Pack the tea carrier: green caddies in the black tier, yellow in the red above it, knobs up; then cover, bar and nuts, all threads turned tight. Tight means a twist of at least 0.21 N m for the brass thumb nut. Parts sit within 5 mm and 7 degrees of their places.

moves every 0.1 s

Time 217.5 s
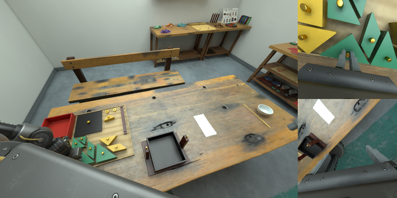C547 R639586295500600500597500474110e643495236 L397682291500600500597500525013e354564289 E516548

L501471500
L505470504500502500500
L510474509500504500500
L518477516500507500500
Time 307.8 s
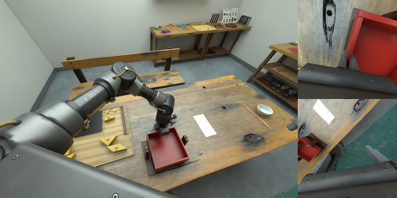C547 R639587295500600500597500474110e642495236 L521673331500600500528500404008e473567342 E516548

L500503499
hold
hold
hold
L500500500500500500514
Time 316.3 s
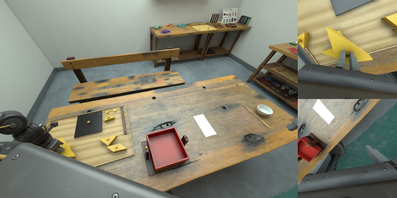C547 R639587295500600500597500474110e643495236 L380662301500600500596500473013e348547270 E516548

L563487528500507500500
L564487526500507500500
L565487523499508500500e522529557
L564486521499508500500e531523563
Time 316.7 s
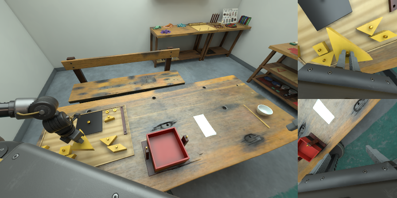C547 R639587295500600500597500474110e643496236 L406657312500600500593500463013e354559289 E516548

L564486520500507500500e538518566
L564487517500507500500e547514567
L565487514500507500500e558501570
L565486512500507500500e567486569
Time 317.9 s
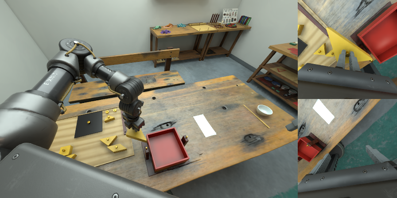C547 R639588295500600500597500474110e643496236 L485643323500600500577500437013e434548348 E516548

L568502493500507500500
L569506491500508500500
L568508489500508499500
L568509487500507499500
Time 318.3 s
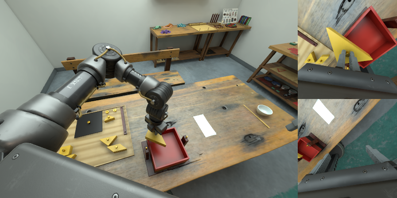C547 R639588295500600500597500474110e643496236 L513646319500600499570500429013e462551347 E516548

L564508486501506499500e561506480
L558508486501506499500
L548508487501505499500
L538509489500504500500
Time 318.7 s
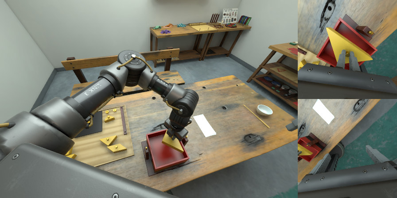C547 R639588295500600500597500474110e642496236 L536649314500600500565500424013e484554339 E516548

L525509493500503500500
L515508497500502499500
L506505499
L501502499
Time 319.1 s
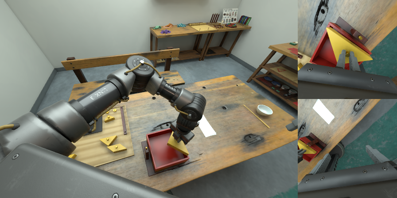C547 R639587295500600500597500474110e643496236 L542652313500600500563500422013e491557334 E516548

hold
hold
hold
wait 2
L499501500
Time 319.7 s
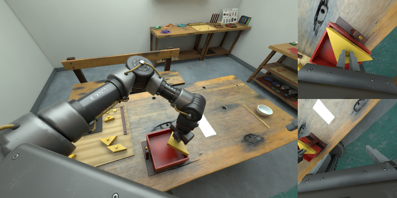C547 R639587295500600500597500474110e643496236 L542652313500600500563500422013e491557334 E516548

L499503500
L499506500
L499509500
L499513499
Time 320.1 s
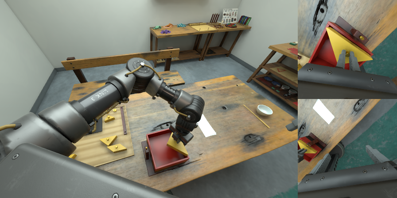C547 R639587295500600500597500474110e643496236 L541655313500600500563500422013e491559334 E516548

L500516499
L500516500
L500516500
L500516500
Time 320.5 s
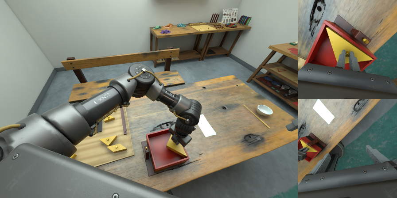C547 R639587295500600500597500474110e643496236 L541662313500600500563500422013e492564333 E516548

L500514500
L501511501
L501509501
L501506500
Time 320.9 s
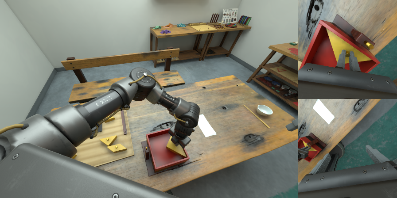C547 R639587295500600500597500474110e643496236 L542667313500600500563500422013e492567332 E516548

L500504500
L500502500
hold
hold
L499500500500500500510
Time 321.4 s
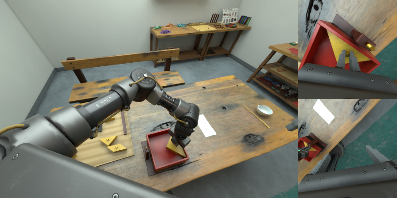C547 R639587295500600500597500474110e643496236 L542668313500600500563500422013e493568332 E516548

L499500500500500500508
hold
hold
L500499499
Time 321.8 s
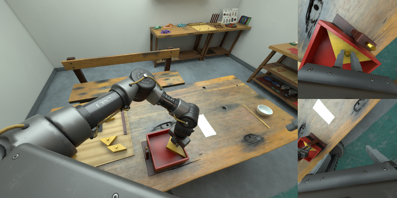C547 R639587295500600500597500474110e643496236 L542668313500600500563500422021e492568332 E516548

L500495499
L500490500
L499485501
L496482501500500500507
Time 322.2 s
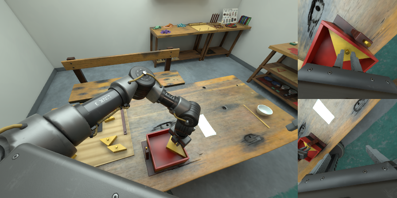C547 R639587295500600500597500474110e643496236 L542663313500600500563500422021e492566333 E516548

L489486501
L480492502
L467496505500499500500
L456496507500498500500e466493519
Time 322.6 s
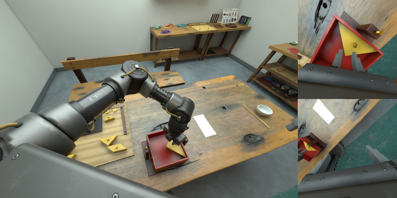C547 R639588295500600500597500474110e643496236 L532660314500600500563500423028e485563337 E516548

L444496506500497500500
L435496506500497500500
L430497505500497501500
L428497504499497501500
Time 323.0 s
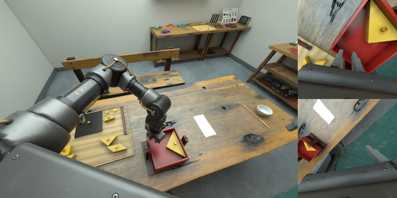C547 R639588295500600500597500474110e643496236 L506658316500600500567500425028e465561345 E516548

L428500502499497500500
L428503501500497500500e434500507
L429506498500497501500e435503502
L430506497500497501500e430504497
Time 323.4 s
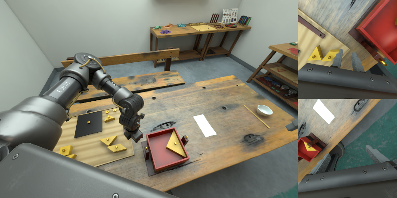C547 R639587295500600500597500474110e643496236 L481659316501600500569500428028e438561348 E516548

L428508495499497501500e423506490
L429508495500497500500e419505482
L429509492500497500500e411512470
L430508491500497500500e409511458
